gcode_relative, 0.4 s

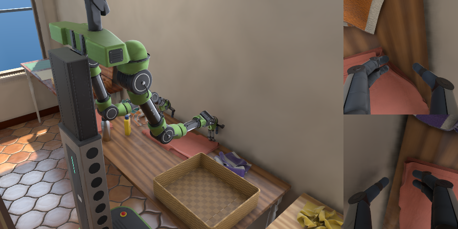R 713 -190 873, 31 0 -95, -90 -34 -29, 50, tips 0 -34 146, 12 33 147, -12 33 147. L 631 200 873, 27 0 -96, 90 -34 26, 50, tips 0 34 145, 12 -33 147, -12 -33 146. Base. Camera -561 -1217 1920, 57 66 -48, 76 -65 1

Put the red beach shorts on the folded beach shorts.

T1 G91 G1 X-3.0 Y1.7 Z1.8 A-0.2 B0.2 C0.5 S54.2
T1 M100 (thumb) 0.0 -4.0 0.0
T1 M100 (index) 0.0 4.7 0.5
T1 M100 (middle) 0.0 3.4 -0.1
T2 G91 G1 X-2.6 Y-3.5 Z1.6 A0.2 B0.2 C-0.8 S54.6
T2 M100 (thumb) 0.0 4.1 0.2
T2 M100 (index) 0.0 -4.2 0.6
T2 M100 (middle) 0.0 -4.6 0.0
